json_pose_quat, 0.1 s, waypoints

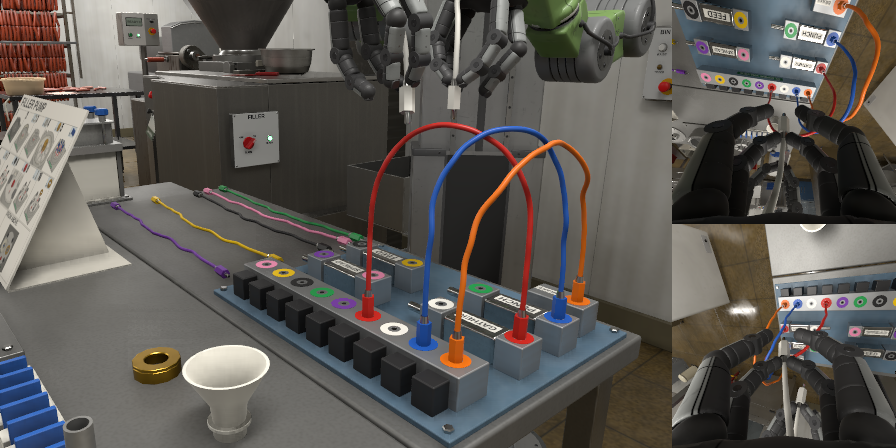R 576 -190 329, 19 29 -94, -73 -60 -33, 22, tips 18 -19 147, 18 19 147, -18 10 146, -18 -9 146. L 474 -105 323, 27 -21 -94, 61 79 0, 23, tips 18 19 147, 18 -19 147, -18 -10 147, -18 9 146. Base. Camera 1181 -191 355, -95 -9 -29, -9 100 0
{"right": {"position": [0.576, -0.190, 0.329], "rotation": [0.174, -0.894, 0.413, -0.026], "gripper": 0.022, "thumb": [0.018, -0.019, 0.147], "index": [0.018, 0.019, 0.147], "middle": [-0.018, 0.010, 0.146], "ring": [-0.018, -0.009, 0.146]}, "left": {"position": [0.474, -0.105, 0.323], "rotation": [0.165, 0.316, 0.933, -0.056], "gripper": 0.023, "thumb": [0.018, 0.019, 0.147], "index": [0.018, -0.019, 0.147], "middle": [-0.018, -0.010, 0.147], "ring": [-0.018, 0.009, 0.146]}, "base": [0.000, 0.000, 0.000]}

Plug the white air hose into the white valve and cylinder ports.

{"right": {"position": [0.576, -0.191, 0.306], "rotation": [0.172, -0.894, 0.413, -0.027], "middle": [-0.018, -0.042, 0.096], "ring": [-0.018, 0.041, 0.096]}, "left": {"position": [0.473, -0.106, 0.302], "rotation": [0.164, 0.321, 0.931, -0.054], "thumb": [0.018, 0.020, 0.147], "index": [0.018, -0.020, 0.147], "middle": [-0.018, 0.044, 0.094], "ring": [-0.018, -0.044, 0.095]}}
